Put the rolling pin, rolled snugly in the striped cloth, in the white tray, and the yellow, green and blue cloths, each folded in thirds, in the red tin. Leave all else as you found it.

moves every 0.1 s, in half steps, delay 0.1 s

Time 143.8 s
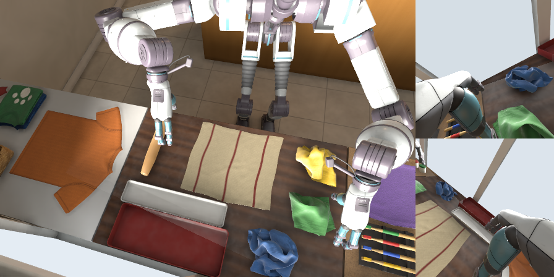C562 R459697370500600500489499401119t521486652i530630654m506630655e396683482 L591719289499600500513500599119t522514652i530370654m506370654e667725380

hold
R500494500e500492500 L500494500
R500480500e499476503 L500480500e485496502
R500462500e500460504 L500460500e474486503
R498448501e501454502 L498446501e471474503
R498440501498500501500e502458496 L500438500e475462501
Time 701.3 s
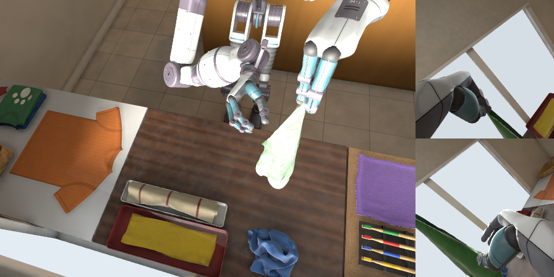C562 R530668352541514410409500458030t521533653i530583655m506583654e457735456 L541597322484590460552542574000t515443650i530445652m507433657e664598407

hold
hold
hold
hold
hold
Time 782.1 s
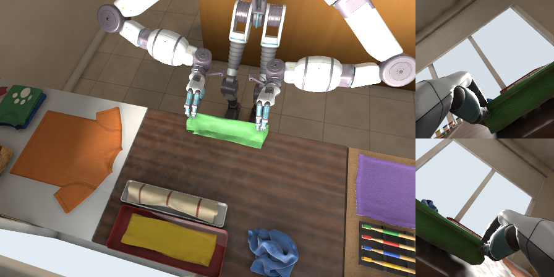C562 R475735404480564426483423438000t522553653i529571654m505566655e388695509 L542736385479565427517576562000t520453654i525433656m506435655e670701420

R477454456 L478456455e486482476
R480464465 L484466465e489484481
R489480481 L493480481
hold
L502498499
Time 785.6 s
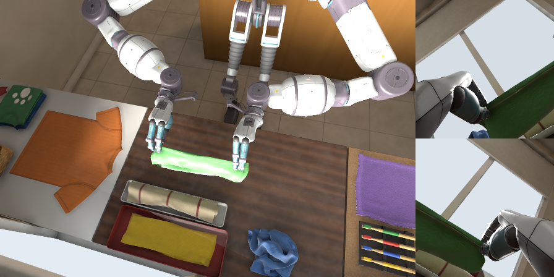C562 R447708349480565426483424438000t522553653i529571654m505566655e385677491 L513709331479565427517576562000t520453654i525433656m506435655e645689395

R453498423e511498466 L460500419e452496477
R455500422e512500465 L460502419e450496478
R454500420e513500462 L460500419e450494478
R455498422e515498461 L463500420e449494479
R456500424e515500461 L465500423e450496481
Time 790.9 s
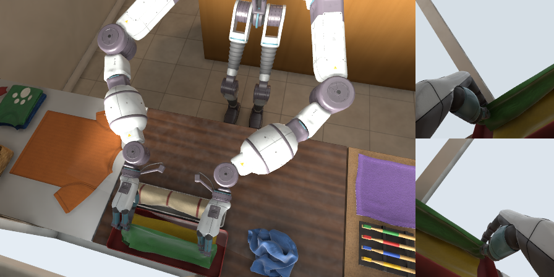C562 R418737291484579441479439424000t522553653i529571654m505566655e406680452 L484735272483579441521561576000t520453654i525433656m506435656e598688383

R496514509520500495500 L507520508519500493500
R494516506522500494500 L506518503521500492500
R495514503524502493500 L508520502524500493500
R495516503524502493500 L507522500524498493500e485472490
R494516501527500494500 L508522498526498492500
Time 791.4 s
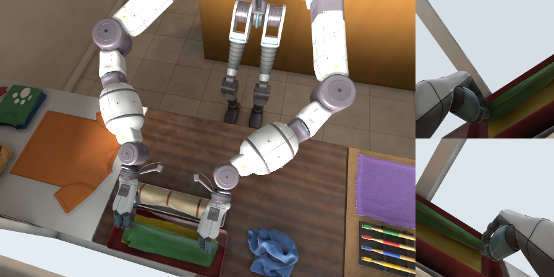C562 R419742294489589457476455414000t522553653i529571654m505566655e406668447 L485741275487590458524544586000t520453654i525433656m506435656e596683381

R494516501525500495500 L506518499524500493500
R493514500522500494500 L506516499524500493500
R492514502520502495500e521464472 L508516498519498493500
R494508501516502495500e518468476 L505512497515498494500
R494502501
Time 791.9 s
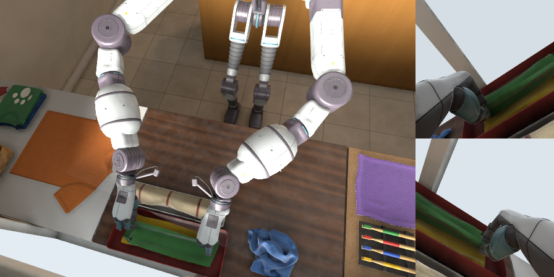C562 R419746295493596474475473407000t522553653i529571654m505566655e411659439 L486746276492596475526526593000t520453654i525433656m506435656e590679380

R494502501504500500500
hold
hold
hold
Rt503524489i500485494m501491495 Lt505470488i503521491m501509494
Rt501509495i500494497m501499497 Lt503486494i503509496m500500497
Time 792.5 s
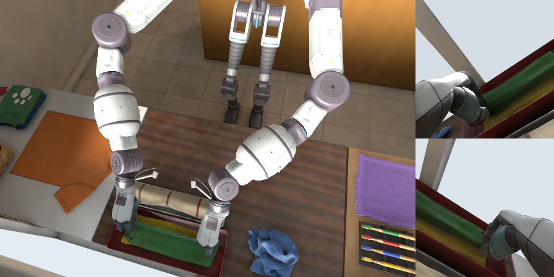C562 R419746295494597477474476406000t522553653i529571654m505566655e412658438 L486746276493597477526524594000t520453654i525433656m506435656e589679380

Rt500492499i500503500m501509499 Lt502503498i504494499m500490499
Rt499485501i500507501m500512500 Lt501510500i504489500m500487500
R497500502t499484501i500507501m500512501 Lt500512500i503488499m500487500
Rt499490501m500505501 Lt500509501m500494500
Rt500497500i500501500m500501500 Lt500503500i501498500m500499500
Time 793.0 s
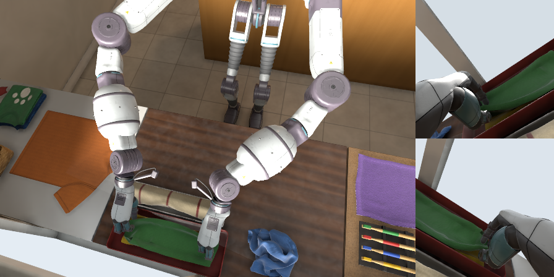C562 R419746295494597477474476406022t521537653i530579654m506579655e412658439 L487746275493597477526524594021t521463653i530421654m506421654e590679380

Rt500501500
L500502500t500499500
hold
hold
R500502500 L499500503
R498502501 L503500501
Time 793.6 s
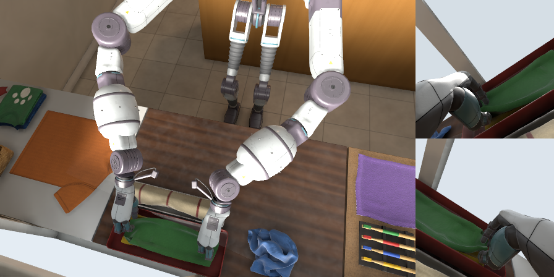C562 R419746295494597477474476406020t521538653i530578654m506579654e412658439 L486747276493597477526524594020t521462653i530422655m506422654e590679380

R493500504 L507500500
R487498505 L515500498502500499500
R479498508502500499500 L521500497
R475500510 L527500494502500499500
R474498511502500499500 L527500494503500501500
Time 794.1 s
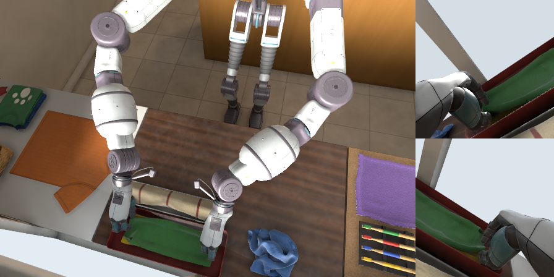C562 R415746296494597478474477406020t521538653i530578654m506579654e410658440 L490747275494597478526523594020t521462653i530422655m506422654e593679380

R480498509 L521496497
R487494505 L513492499502500499500
R494486506 L507486500502500499500
R498476504 L505478501
R498468504 L505468501502500499500e510478494
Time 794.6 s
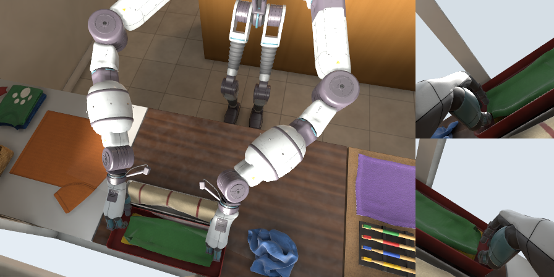C562 R412744298494597478474477406020t521538653i530578654m506579654e408656442 L494744275494598479526522594020t521462653i530422655m506422654e596677380

R499464505498500501500 L504462502e509474492
R500460507 L502458503
R502458511496500500500e481474515 L507460508503500501500
R505454513496500500500 L512452509
R508450521494500501500 L516448512
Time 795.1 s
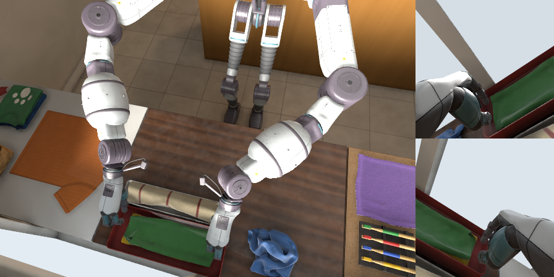C562 R412734300493597475475474407020t521538653i530578654m506579654e404651446 L495734276494598480526520594020t521462653i530422655m506422654e601672378

R512446528492500502500 L518446515
R514446531490500503500 L519446517e536470498
R510452529492500502500 L521450516
R509458523492500502500 L514458513
R506476515 L512478509
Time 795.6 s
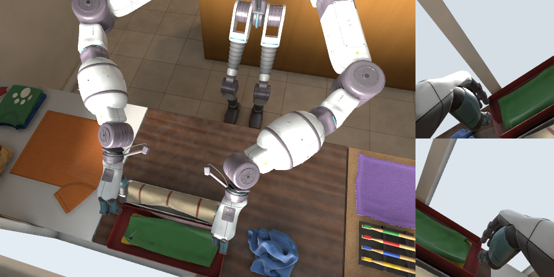C562 R414721307491594468475467409020t521538653i530578654m506579654e396647456 L500721280494598480526521594020t521462653i530422655m506422654e609666378

L504488502
hold
hold
hold
L518504503502504499500t500502500i499498500m500498500
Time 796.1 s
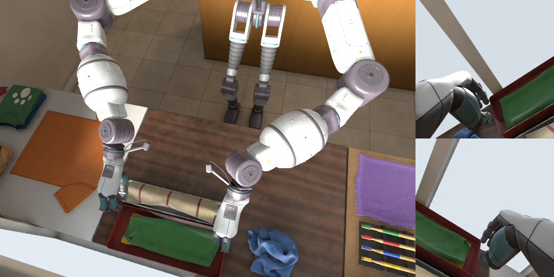C562 R415719307491594468475466409020t521538653i530578654m506579654e396647457 L501720280494598481526520594020t521462653i530422655m506422654e610665378

L536510507505508497500t500505500i499495500m500495500
L555516507510512497500t500508500i500492500m500492500
L558516508512514497500t500508500i500492500m500492500
L564520507511514496500e553492508
L562524508511516496500
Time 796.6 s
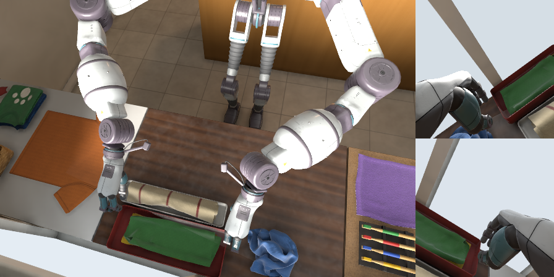C562 R415719307491594467475466409020t521538653i530578654m506579654e396647457 L511723282495599487534514593037t521471653i530413655m506413654e618666379

R498500501 L553526508511514496500
L542526506511512496500
L533532504510510497500
L527538503508510498500
L523544503508510498500
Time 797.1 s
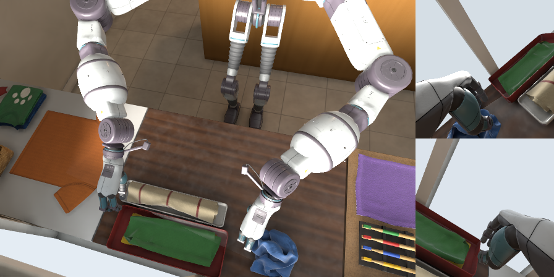C562 R415719307491594467475466409020t521538653i530578654m506579654e395647457 L523731284498600496546504589040t521472653i530412655m506412654e627666381

L519544501507508496500
L516540500505506497500e499508503
L512532500503506498500
L505518501
hold
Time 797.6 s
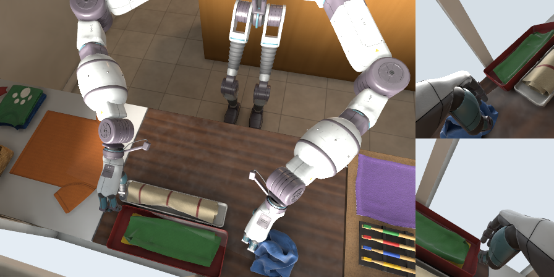C562 R415719307491594467475466409020t521538653i530578654m506579654e395647457 L527739284500600500551500586040t521472653i530412655m506412654e627669382

L500500500
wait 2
L503510501
L503522501
L503534501
L500536500
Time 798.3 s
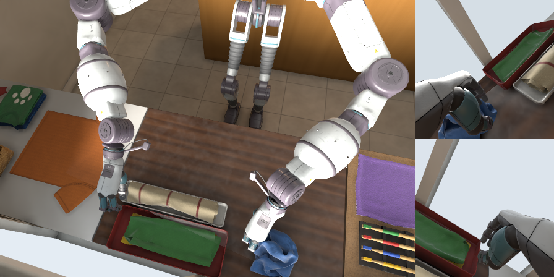C562 R415719307491594468475466409020t521538653i530578654m506579654e395647457 L527742285500600501551499586040t521472653i530412655m506412654e627670382

L502538499
L502538499
L502532499
L502524499
hold
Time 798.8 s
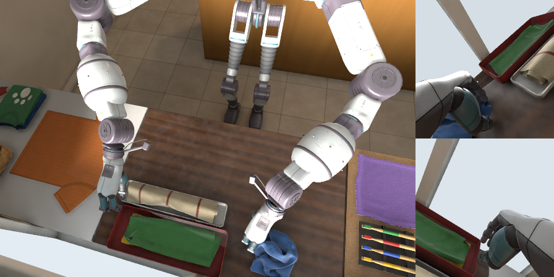C562 R415719307491594468475466409020t521538653i530578654m506579654e395647457 L528751284500600501551500586040t521472653i530412655m506412654e625675383

hold
L501506502m500499501
hold
hold
Lt500495500i500504500m500502501
Li500505500m500504501
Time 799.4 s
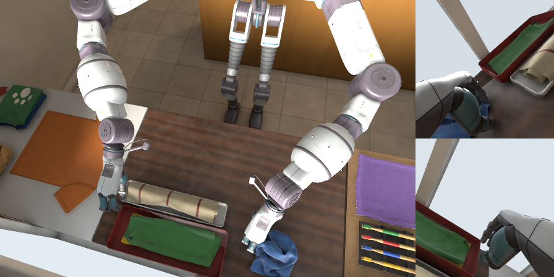C562 R415719307491594467475466409020t521538653i530578654m506579654e395647457 L528752284500600500551500586040t521472653i530412655m506412654e626675383

Lt500495500i500506500
Lt500496500i500506500m500505500
Lt500496500i500506500m500505500
Lt500496500i500506500
Lt500496500i500506500m500504501
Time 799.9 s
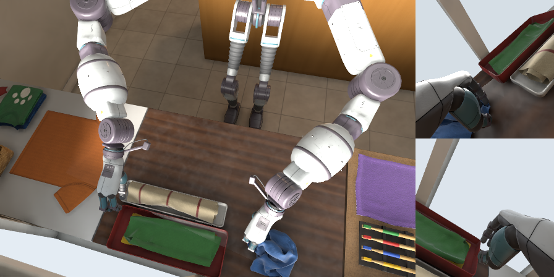C562 R415719307491594468475466409020t521538653i530578654m506579654e395647457 L528752284500600500551500586022t521464653i530422655m506420654e625675383

Lt500496500i500506500m500504501
Lt500496500i500506500m500504501
Lt500495500i500506500m500504501
Lt500495500i500506499m500504500
Lt500495500i500507499m500505500
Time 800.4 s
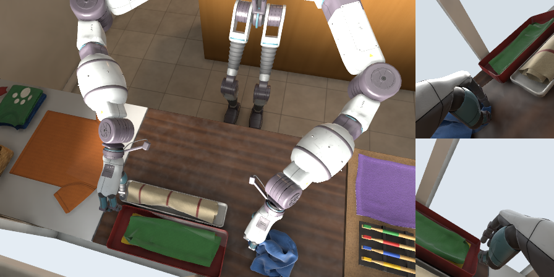C562 R415719307491594467475466409020t521538653i530578654m506579654e395647457 L528751284500600500551500586010t522458653i530430655m506426654e625675383

Lt500495500i500506500m500504500
Lt500495500m500504501
Lt500494500i500505499m500504501
Lt500493499m500504500
Lt500497499m500505500
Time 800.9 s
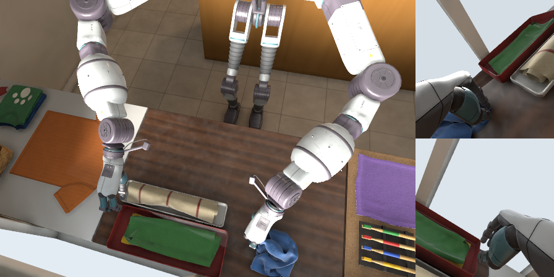C562 R415719307491594467475466409020t521538653i530578654m506579654e395647457 L528751284500600500551500586001t521455655i530435655m506432655e625675383

Lt501486495i499510496m500504498
Lt502475491i499517493m500506497
Lt504466486i499523490m501508495
hold
hold
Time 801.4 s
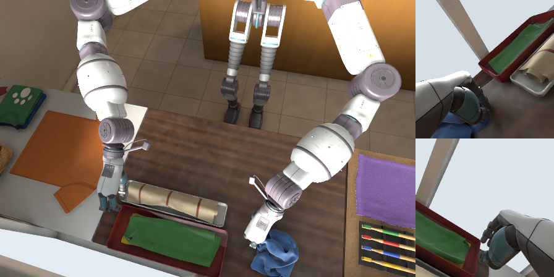C562 R415719307491594467475466409020t521538653i530578654m506579654e395647457 L528752284500600500551500586000t520453654i529435655m506435653e625675383

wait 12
R506494506499498498500 L503494501e506488499
R510488513497496499500 L505480501500498500500
R514482520498496501500e487486521 L507466500498498501500
R518480524498494501500 L508454502498498501500
R522476526498492501500 L511448503498496501500
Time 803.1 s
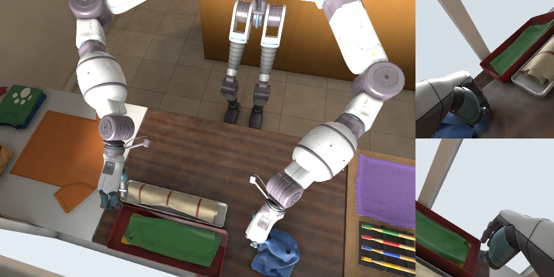C562 R416717309492594466477465409020t521538653i530578654m506579654e394646459 L529749285500600500550500586000t520453654i528435655m506436653e627673383

R521476529497490499500 L514446504497494502500
R527472531496488500500 L515434505495492503500
R530468536496486500500 L518422508495490503500e538466506
R536468539496486500500 L521414509493488504500e541462507
R534468538496486500500 L522418510493486504500e539466508
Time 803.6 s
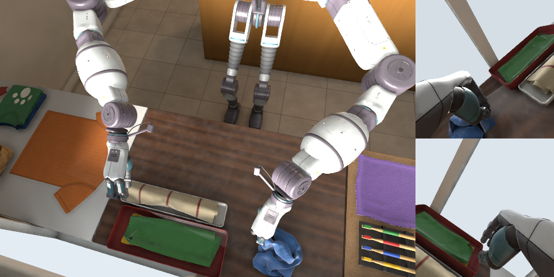C562 R423711317494593463485462409020t521538653i530578654m506579654e389644467 L532733285498600496545504589000t520453654i528435655m506436653e635667384

R532476532497486499500 L519430510495488503500e532474507
R523480524497488499500 L516446507497490502500
R514490513 L508470502498494501500
L503490501
hold
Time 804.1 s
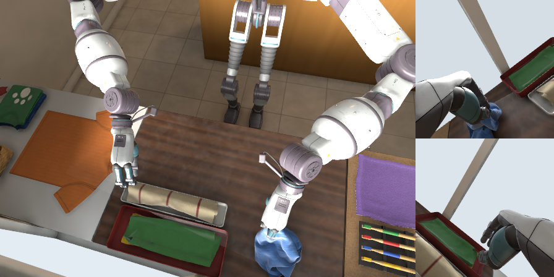C562 R430704324498591459495459409020t521538653i530578654m506579654e386642474 L536717287496600491537510593000t520452654i528435655m506436653e642661385

hold
L500502500
hold
hold
R509494508498502492500t500498500i500502500m500502500 L502482503498498501500
R519486517497502483500t500494500i500505500m500505500e493500516 L504462507496498500500
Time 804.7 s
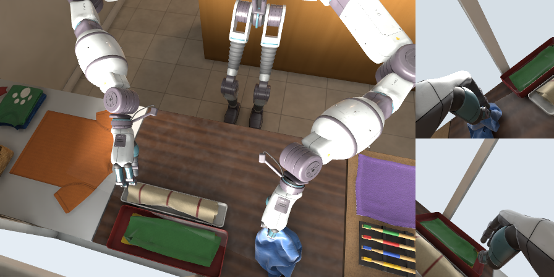C562 R430704324498591459494459409020t521538653i530578654m506579654e386642474 L536717287496600491537510593000t520452654i528435655m506436653e642661385

R525480527496504477500t500493500i500507500m500507500 L506440510496496500500
R531474530495504475500t500494500 L507432512497496502500
R534478536495506471500 L507426512497494502500e516468504
R539476535494506469500 L507422512494494501500e519464505
R540476537493506467500 L508418514494494501500e516466504
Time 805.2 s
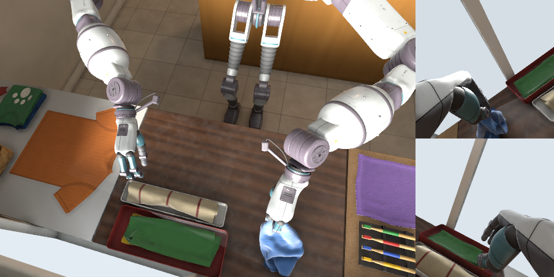C562 R438699331516588455482458411035t521530653i530585654m506586654e383644480 L538701290495599487533514593000t520452654i528435655m506436653e646656386

R544476540492506466500 L509414516495494503500e517468506
R544472540491506464500 L509408516495494503500
R544476540492506463500 L510408517494494501500
R543478538493506465500 L508412518494496501500
R543478535493504465500 L508412518494496501500e512464505
